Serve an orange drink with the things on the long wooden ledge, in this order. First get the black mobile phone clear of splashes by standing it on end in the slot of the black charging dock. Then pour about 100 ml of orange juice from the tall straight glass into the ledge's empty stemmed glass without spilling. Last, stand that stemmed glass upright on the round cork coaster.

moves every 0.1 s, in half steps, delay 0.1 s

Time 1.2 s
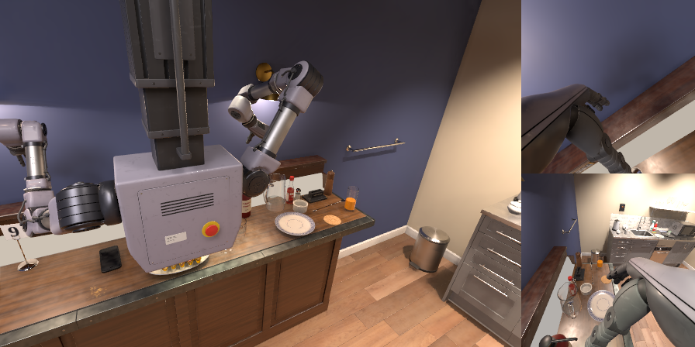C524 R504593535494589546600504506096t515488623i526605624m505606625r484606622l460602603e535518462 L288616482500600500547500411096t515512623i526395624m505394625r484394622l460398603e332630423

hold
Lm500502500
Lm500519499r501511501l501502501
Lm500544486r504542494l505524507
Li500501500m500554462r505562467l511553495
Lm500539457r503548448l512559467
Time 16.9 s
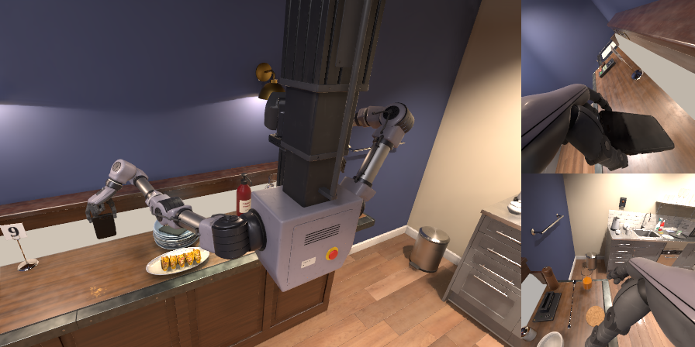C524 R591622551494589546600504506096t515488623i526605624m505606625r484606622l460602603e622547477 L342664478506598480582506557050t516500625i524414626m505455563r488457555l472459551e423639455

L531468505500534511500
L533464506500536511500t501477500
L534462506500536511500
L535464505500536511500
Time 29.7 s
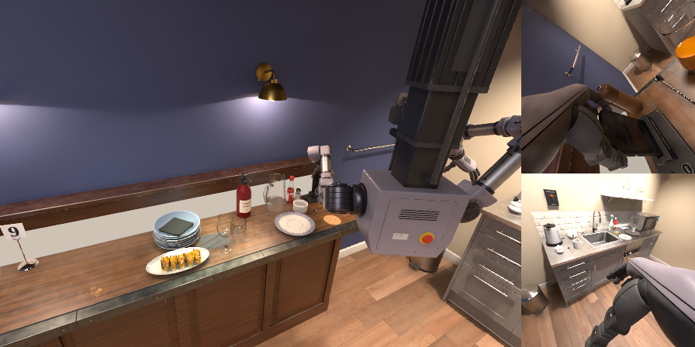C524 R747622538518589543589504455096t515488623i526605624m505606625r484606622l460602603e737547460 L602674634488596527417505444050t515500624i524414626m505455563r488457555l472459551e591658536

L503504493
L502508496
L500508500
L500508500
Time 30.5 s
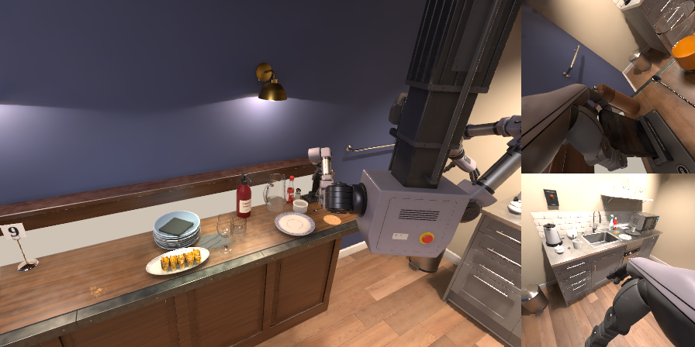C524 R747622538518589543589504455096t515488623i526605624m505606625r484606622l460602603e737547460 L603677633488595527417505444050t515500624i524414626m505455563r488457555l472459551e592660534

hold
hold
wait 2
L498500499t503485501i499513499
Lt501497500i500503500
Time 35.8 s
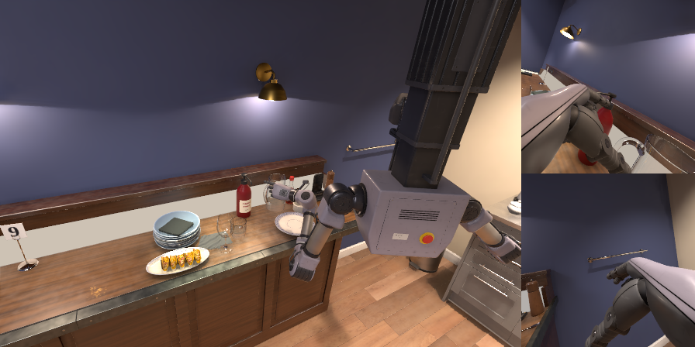C524 R732680589428549549532460586096t515488623i526605624m505606625r484606622l460602603e758672461 L527662558474539588594530515071t515512623i526396625m505456574r489459565l473462559e553702456

R565560557477514562500 L526550520508492462500
R558556547481514557500 L520534515503496473500
R542540534488510543500 L510516507502498486500
R528526521493508530500 L504506502501500494500
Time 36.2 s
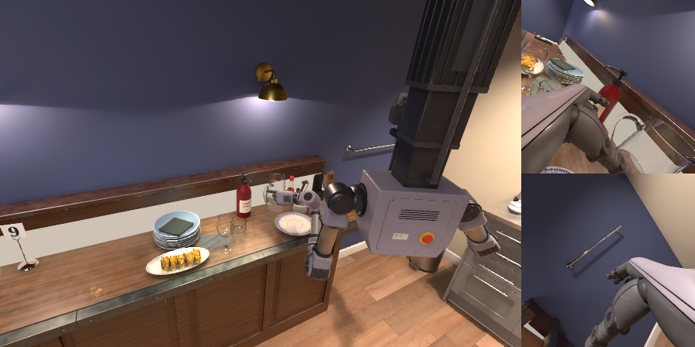C524 R744691600416520551550493586096t515488623i526605624m505606625r484606622l460602603e750678475 L532672561479540589598504522071t515512623i526396625m505456574r489459565l473462559e571705461

R515514511495506515500
hold
R502502501
hold
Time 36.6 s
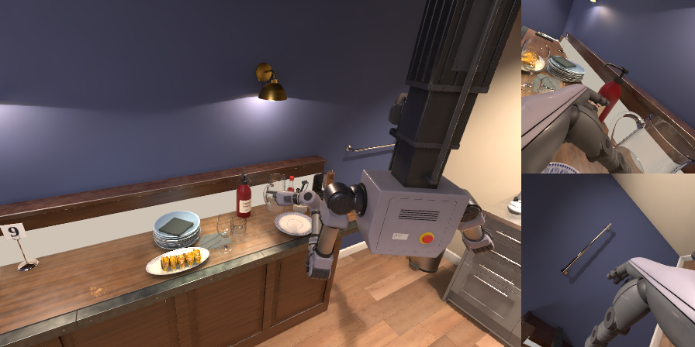C524 R747693603416512553553500585096t515488623i526605624m505606625r484606622l460602603e748678480 L532672561479540589598502521071t515512623i526396625m505456574r489459565l473462559e572706461

hold
B498499503
B492498513
B484496528
L499502497 B475493542
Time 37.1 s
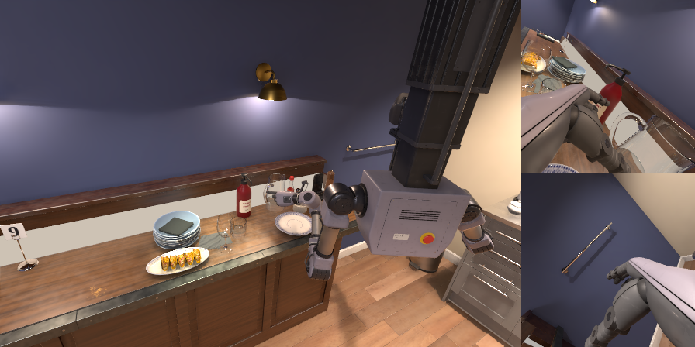C524 R745693603415512551552500586096t515488623i526605624m505606625r484606622l460602603e748678480 L531672559478540589597502523071t515512623i526396625m505456574r489459565l473462559e572706459

B469491553
B463489563
B460488570
B458487572
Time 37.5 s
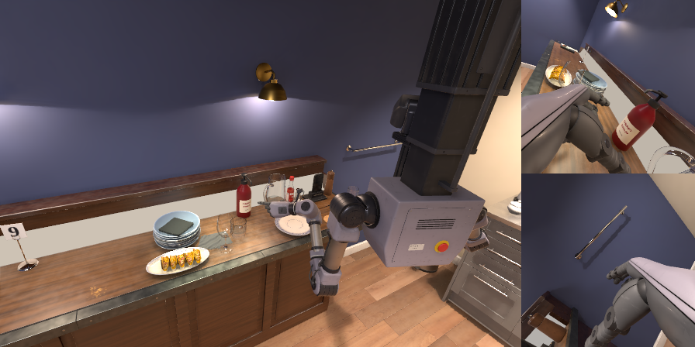C524 R723693606408512538538500593096t515488623i526605624m505606625r484606622l460602603e745678485 L518672529465540585593502537071t515512623i526396625m505456574r489459565l473462559e574705436

B458486573
R503500499500500500500 B460487569
B464489563
B470491553
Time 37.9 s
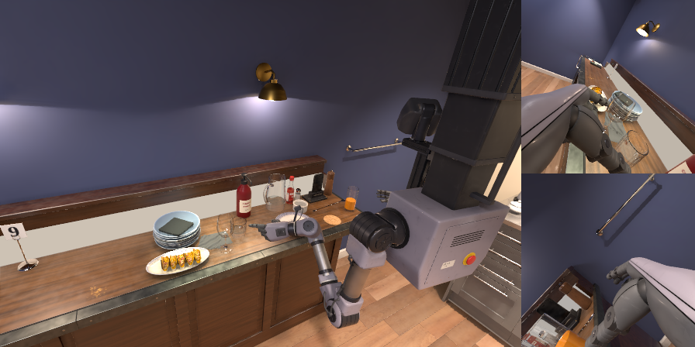C524 R696694604403512519519500598096t515488623i526605624m505606625r484606622l460602603e740678490 L510672489449540576584502554071t515512623i526396625m505456574r489459565l473462559e584705405

B476493541
B483495529
B492498513
hold
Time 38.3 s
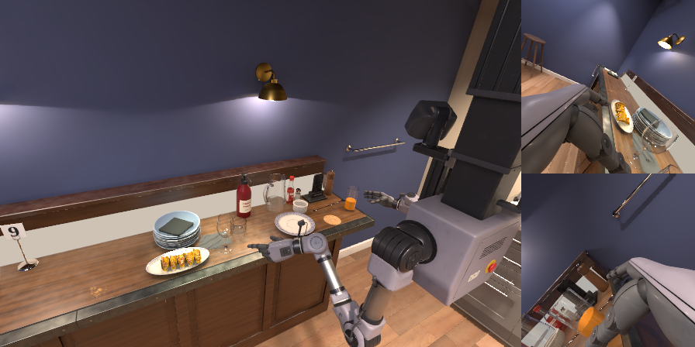C524 R675694598401512504504500600096t515488623i526605624m505606625r484606622l460602603e737678493 L509673455438540567574502567071t515512623i526396625m505456574r489459565l473462559e593705388

hold
hold
hold
hold
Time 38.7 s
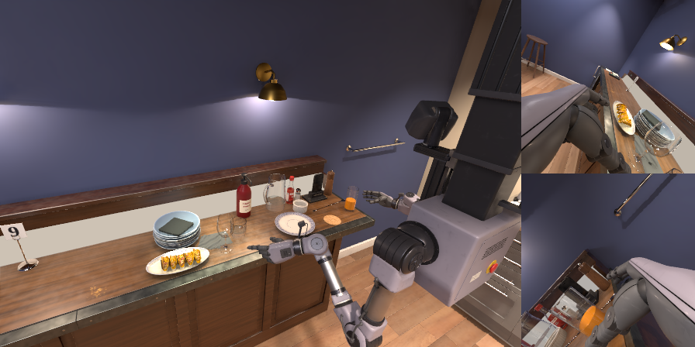C524 R674694598401512503503500600096t515488623i526605624m505606625r484606622l460602603e737678493 L509672455437540567574502568071t515512623i526396625m505456574r489459565l473462559e593705388

hold
L493502506502502501500
L483506510504504502500
L467512520507508503500
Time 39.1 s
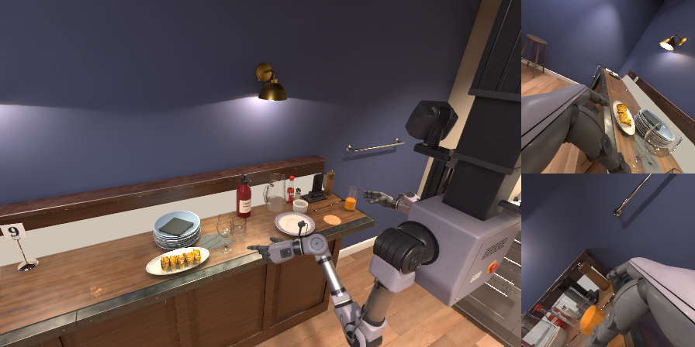C524 R674694598401512503503500600096t515488623i526605624m505606625r484606622l460602603e737678493 L508673455438540567574502567071t515512623i526396625m505456574r489459565l473462559e593705387

L452516529508512506500
L440520537510514507500
L433524543514516508500
L431524544514516508500
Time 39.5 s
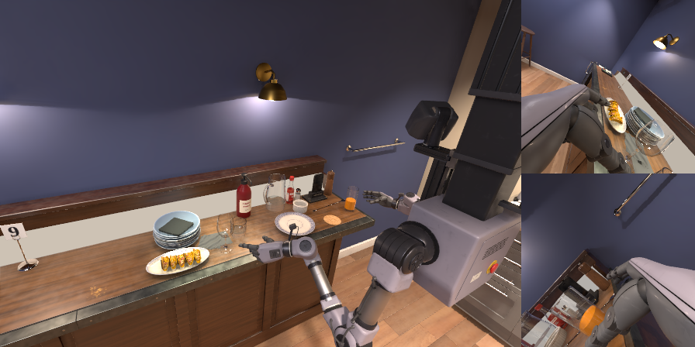C524 R674694598401512503503500600096t515488623i526605624m505606625r484606622l460602603e737678492 L499676462442533574579501561071t515512623i526396625m505456574r489459565l473462559e580703381

L433524543514516508500
L439522539512516507500
L448518534511514505500
L464512523507510503500
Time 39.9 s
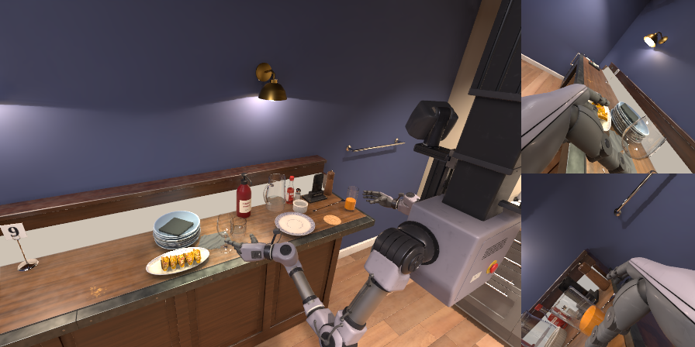C524 R674694598401512503503500600096t515488623i526605624m505606625r484606622l460602603e737678493 L484681472450522584586500551071t515512623i526396625m505456574r489459565l473462559e568699379

L478508515504506502500
L489506506
hold
hold
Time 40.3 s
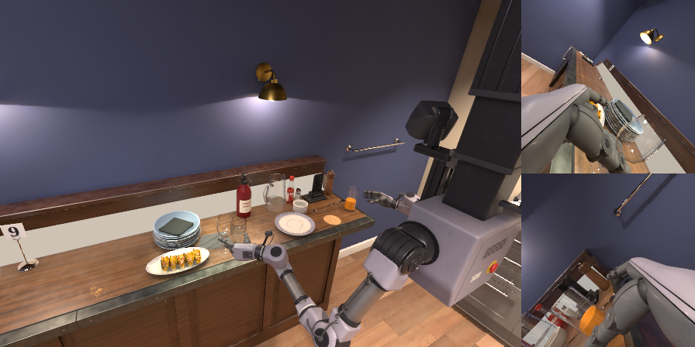C524 R674694598401512503503500600096t515488623i526605624m505606625r484606622l460602603e737678492 L479683475454518587588500547071t515512623i526396625m505456574r489459565l473462559e564697380

hold
Lm500500501
Lm500499512r500502505l500501501
Lm500491532r501500525l501503514
Lm500463546r499473550l499490539
Lm500441536r496445549l492457546
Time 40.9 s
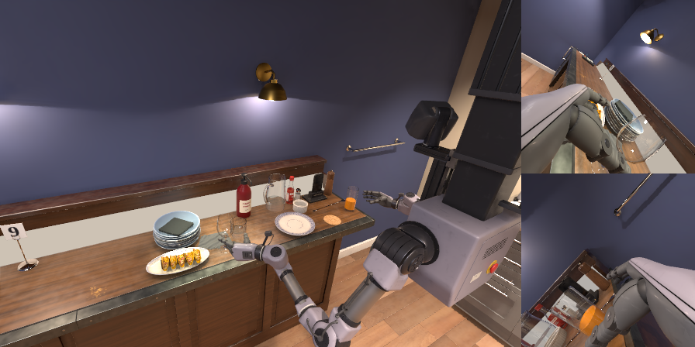C524 R674694598401512503503500600096t515488623i526605624m505606625r484606622l460602603e737678492 L479683475454518587588500547071t515512623i526396625m505456590r489462575l473464564e564697380

Lm500450516r495438526l487437526
Lm500476501r497467506l490453504
Lm500491499r498483498l495476494
Ll498491496
